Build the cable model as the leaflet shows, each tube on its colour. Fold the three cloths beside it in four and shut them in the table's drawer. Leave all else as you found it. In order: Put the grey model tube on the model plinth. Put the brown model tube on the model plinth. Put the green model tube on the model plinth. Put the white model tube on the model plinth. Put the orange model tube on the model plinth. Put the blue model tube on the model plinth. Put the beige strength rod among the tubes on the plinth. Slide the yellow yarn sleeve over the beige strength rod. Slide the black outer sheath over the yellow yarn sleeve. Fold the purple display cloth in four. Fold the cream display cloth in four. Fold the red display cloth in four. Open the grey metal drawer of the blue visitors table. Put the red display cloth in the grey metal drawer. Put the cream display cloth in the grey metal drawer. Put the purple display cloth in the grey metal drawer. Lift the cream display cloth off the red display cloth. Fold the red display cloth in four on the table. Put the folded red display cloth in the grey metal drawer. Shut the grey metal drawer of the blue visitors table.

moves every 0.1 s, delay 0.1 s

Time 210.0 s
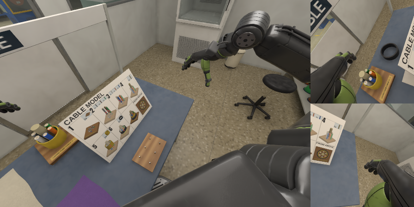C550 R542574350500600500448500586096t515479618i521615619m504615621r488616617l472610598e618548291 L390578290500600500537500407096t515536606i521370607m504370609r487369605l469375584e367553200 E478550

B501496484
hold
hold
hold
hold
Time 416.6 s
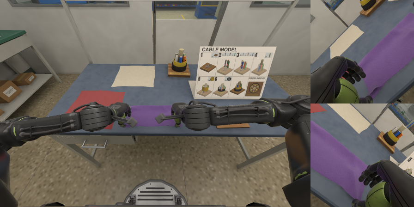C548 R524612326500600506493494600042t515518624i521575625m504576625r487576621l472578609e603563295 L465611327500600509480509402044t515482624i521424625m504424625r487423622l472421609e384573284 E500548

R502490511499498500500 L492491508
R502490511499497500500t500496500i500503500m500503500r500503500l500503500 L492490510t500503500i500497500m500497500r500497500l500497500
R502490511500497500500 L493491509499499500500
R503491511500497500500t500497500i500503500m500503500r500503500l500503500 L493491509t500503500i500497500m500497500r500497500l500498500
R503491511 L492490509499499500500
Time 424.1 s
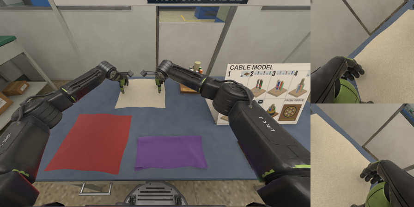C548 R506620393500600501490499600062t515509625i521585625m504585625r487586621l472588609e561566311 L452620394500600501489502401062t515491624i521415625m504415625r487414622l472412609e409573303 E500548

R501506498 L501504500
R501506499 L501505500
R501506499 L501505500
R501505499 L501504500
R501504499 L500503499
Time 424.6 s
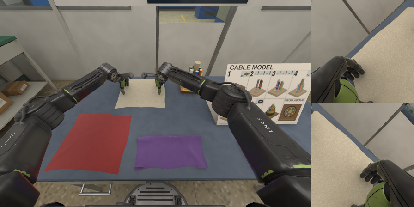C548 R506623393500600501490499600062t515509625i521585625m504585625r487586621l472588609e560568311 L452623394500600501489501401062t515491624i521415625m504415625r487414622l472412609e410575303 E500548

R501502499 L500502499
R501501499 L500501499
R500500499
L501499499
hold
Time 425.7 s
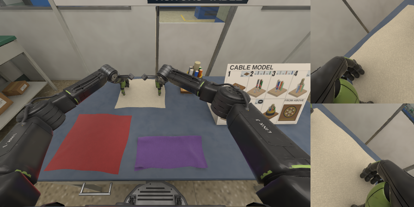C548 R506625393500600501490499600062t515509625i521585625m504585625r487586621l472588609e560569311 L452624394500600501489502401062t515491624i521415625m504415625r487414622l472412609e410575303 E500548

R500502499 L500502499
R501502498 L500501499
R501503498 L501502499
Rt501499500 L501502499
hold
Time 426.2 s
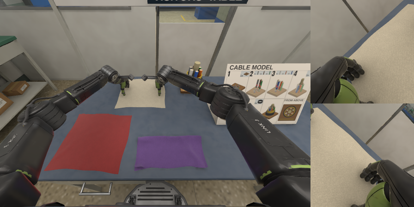C548 R506626393500600501490499600062t514509624i521585625m504585625r487586621l472588609e559569311 L452625395500600502489502401062t514492624i521415625m504415625r487414622l472412609e410576303 E500548

L500503499t501500501m501500501
Rm500501500
Lm501499501
Rt501498500 L501503498t501500500
Rt502498500
Lm500499500
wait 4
R501503499499500500500t501500500i500499500r500496500l500495500 Li500501500r500503500l500504500
R501503498t501508500i500496500m500498500r500494500l500494500 L501502497t501493500i500505501m500502500r500506500l500507500
R501503496500500500500t501515499i500492500m500496500 L500502496t501485499i500509500m500504500
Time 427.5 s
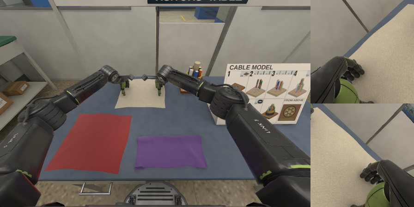C548 R506626394500600500490500600062t515508624i521585625m504585625r487585621l472587610e559569311 L452625395500600502489502401062t515492625i521415625m504415625r487415622l473413610e410576303 E500548

R501503495t501523497i500488499m500494499l500498500 L500503496t502477497i499513499m500507499r500504500
R502503496t501523496i500487499m500492499r500496500l500497500 L500503496t502477496i499512498m500508499r500504500l500503500
R502503496t501517497i500488499m500492500r500493500l500494500 L500502496t501483497i500511499m500509499r500507500l500506500
R502502495t500506499m500493500r500492500l500492500 L499502496t500494499i500506500m500508500r500509500l500509500
R502503495t500498501i500496500m500495500r500492500l500492500 L499502495500499500500t499502501r500509500l500508500
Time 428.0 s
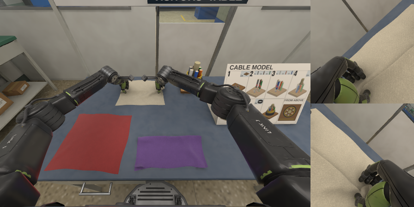C548 R506626392499600501490499600023t516535621i521570624m504576624r487576621l472578609e561569311 L452625393500600502488502401023t517466621i521431624m505425624r487425622l472423610e409576302 E500548

R502503495t499496502m500496500r500494500l500494500 L500502495t499505502m500504501r500507500l500506500
R503503495t499494502i500501501m500498501r500498500l500498500 L500503495t499506502i500499501m499501501r500502500l500502500
R503503495t499493502i500502501r500501500l501501500 L500503495t499507502i500498501r500498500l500499500
R503504495t499491502i500502501r500503500l501503500 L499503495t499508502i500496501r500496500l500497500
R503504495t500496501m500501500r500499500l500499500 L499504495t500504501i500498500m500499500r500501500l500500499
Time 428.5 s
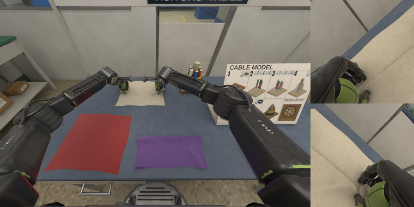C548 R506626391499600501490499599027t515528623i521570625m504571625r487570621l472572610e563570311 L452625392501600503489503401026t515471623i521432625m504429625r487431622l472429610e407577302 E500548

R503504495t500502500i499498500m500499500r500496500l500496500 L499504495t500505501i501500500m500503500r500501500l500500499
Rt501508499i499495499m500498500 L499504495l500501500
R502504497t501512497i499492498m500497499 Lt500501500i500501500m500501500r500503500l500503500
Rt501509498r500498500l500498500 Lt500495500i499503500m500501500
Rt500503500i500497500m500498500r500498500l500498500 Lt500493499i499504500
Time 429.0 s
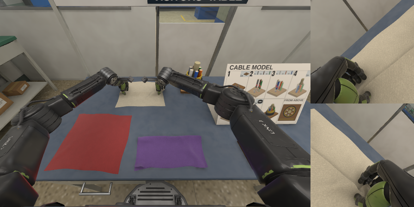C548 R506626390499600501490499599018t516535622i521566624m504569624r487567621l473569610e563570311 L452625391501600502489503401026t515472623i521431625m504430625r487432622l472430609e407577301 E500548

R503503498t499497501i500500501
Rt499495502m500500501r500498500l500498500 Lt500497500m500501500r500502500l500502500
Rr500498500l500498500 Lt500501501i500501500r500503500l500503500
Rt500497501 Lt500502501
Rm500499501r500498500l500498500 Lt500502500m500501500r500502500l500502500
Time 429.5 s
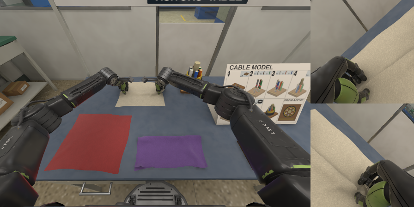C548 R506626389499600501490499599018t515534623i521565625m504568625r487564621l472566610e564570311 L452625391501600503489503401018t515466623i521434625m504431625r487435622l472433609e407577301 E500548

Rt500497501
Rt500497501 Lt500503501
Lt500503501
Li500499500
L499504498500500501500t500499500i500502500m500501500
R502503497500500500500t499497501m500499500r500502500l500502500 L499503497
R502503496501500500500t500501500i500499500r500499500l500500499 L499503496t500493498i500505499m500503500
R503503496t500509498i500495499m500497499l500499500 L499503496t501485495i499509498m500505499r500501500l500501500
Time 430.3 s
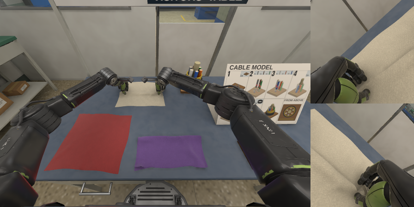C548 R506626389499600501490499599018t515533624i521566625m504567625r487563621l472565610e565570311 L452625391501600503489503401017t516466623i521435625m504433625r487437622l472435609e406577301 E500548

Rt501516494i500491497m500495498 L499503496501500500500t501482493i499510497m500505498
R502502497501501500500t501518493i500490497m500494498 L500502496m500505499r500502500l500502500
R502502497r500499500l500499500 L499502496t501491497i500506498r500502500l500502500
R502501496501500500500 L499502496500500501500
Rt501507498i499494499m500498500r500499500l500498500 L499502496i500507498m500502499r500502500l501502500
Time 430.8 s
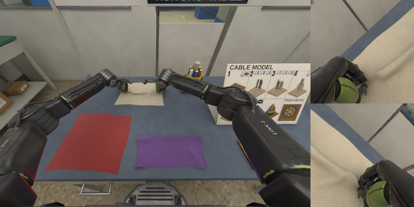C548 R506626388499600503490497599000t516547619i521560623m504561623r487561621l472563609e566570310 L452626389501600505489505401000t516455620i521440624m504439624r487439622l472437609e405577299 E500548

R502502497501500500500r500499500 L500502496501500500500t501491496i500508498m500503499r500502500
R502502497t501507498i499492498m500498500r500498500l500498500 L500503496l500502500
R502503496t501508497m500497500r500497500l500498500 L499503496
Ri500491497 Li499509497
R502503498500500499500t501509496m500497499l501498500 L500503497t501491496m500503499r500501500
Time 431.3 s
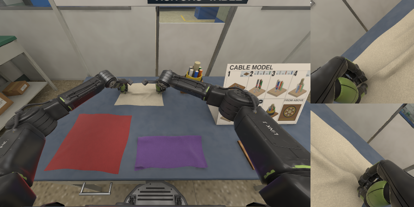C548 R506626387499600505490495599000t516548620i521560624m504559624r487558621l472560609e567571310 L452626389501600506489506401000t517454620i521440624m504439624r487442622l472440609e403578299 E500548

Ri500490497r500499500
R502502498m500497499
Rt501509496
Rr500499500
Rt501510496i499490497l500499500 Lt501490496
Rr500499500 Li500510497
hold
Rm501497499r500499500l500499500 Ll500501500
R501502499t501511495i499489496 L499502498
R501501499r500499500 L499501498m501503499
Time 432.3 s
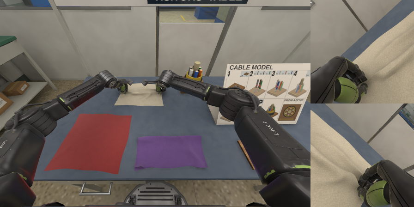C548 R506626387499600505490495599000t516548620i521559625m504558624r487556622l473557609e568571310 L452625389501600506489506401000t517454620i521440624m504440624r487442622l472441609e403578299 E500548

R502499498 L499499498r500501500
R502497498 L500497499
R502494499 L500495499
R501490499 L500491499
R501488499 L500488498m500504499
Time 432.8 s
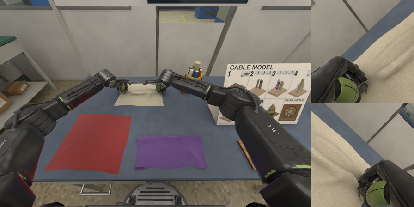C548 R506624386499600504490496599000t516548621i521559625m505558624r487555622l473557609e568570309 L452624388501600506489506401000t517454620i521440624m505440624r487443622l472441609e403577298 E500548

R501487499 L501487498501500500500t501489496
R501486499 L501486499i499511497
R501485499 L501485500l501501500
R501485499 L501484500t501489495r500501500
R501486499 L501486499t501488495i500512496m500505499l500502500
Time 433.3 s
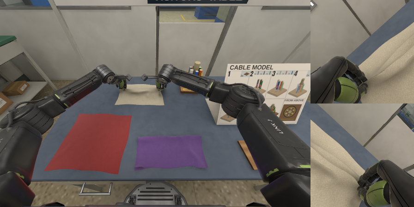C548 R507617386499600505490495599000t516548621i521559625m505558624r487555622l473557609e569567310 L452617388501600506489506401000t517454621i520440625m505440624r487444622l473442609e402575299 E500548

R500488499 L501488499
R500492499 L501491499m500505498r500501500
Lt501487494i499513496r500501500
Ll500501500
Lr500501500
Lt501486494m500505498
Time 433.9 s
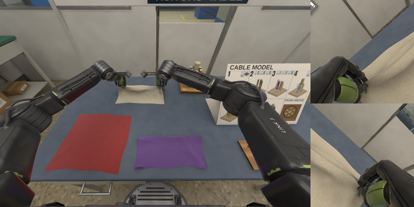C548 R506614386500600505490495599000t516548621i521559625m505558624r487555622l473557609e569565310 L452614388501600506489506401000t517455622i521441626m504441624r487445622l472444609e402573299 E500548

Lr500501500
hold
hold
Li499513495
Ll501501500
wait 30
R501495499 L501495499
R501491498 L501491498
R502487498 L501487498
R502484498501500501500 L501484498501500500500
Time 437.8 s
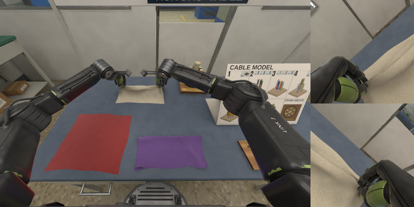C548 R507612386500600505490495599000t516548621i521559625m505558624r487555622l473557609e569564310 L452612388501600506489506401000t517454622i520440626m504443624r487446622l473445609e402573299 E500548

R502479497 L501479497
R502476497501500500500e503485501 L501475497501500500500
R502475497e502485501 L501474497
R502475496501500500500 L501475496501499500500
R504477493502500500500 L503476494e498488501
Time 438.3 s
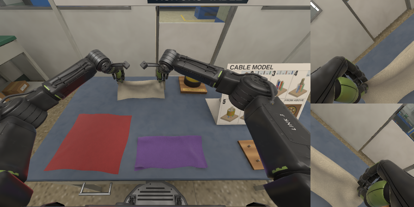C548 R507601385499600506490494599000t516548621i521559625m505558624r487555622l473557609e572558310 L452600387501600508489508401000t517454622i520440626m504443624r487446622l473445609e401569299 E500548

R508478491 L506477491502500501500
R511483487501500500500 L510482487
R514488483501500500500 L514488484501500500500
R516492481501500500500 L516492482501500500500
R516495481501500500500 L516495481501500500500
